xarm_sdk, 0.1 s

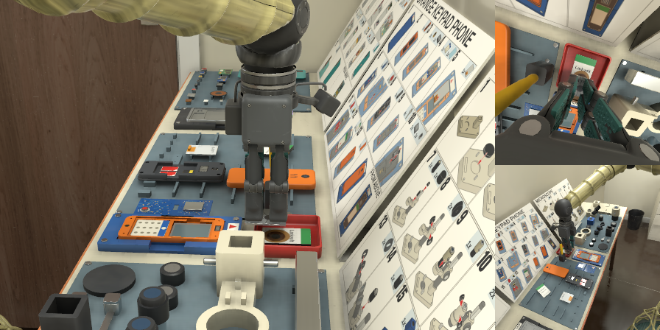R 699 -138 50, -1 0 -100, 0 -100 0, 13. Base. Camera 726 -852 404, -7 92 -39, 100 7 0
arm.set_servo_cartesian([699.1, -138.3, 49.6, 179.9, 0.4, 0.0])
arm.set_gripper_position(99)
base.move(0.0, 0.0, 0.0)

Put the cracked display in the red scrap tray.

arm.set_servo_cartesian([719.0, -138.8, 43.1, 179.7, 0.1, 0.0])
arm.set_gripper_position(63)
base.move(-0.1, 0.0, 0.0)
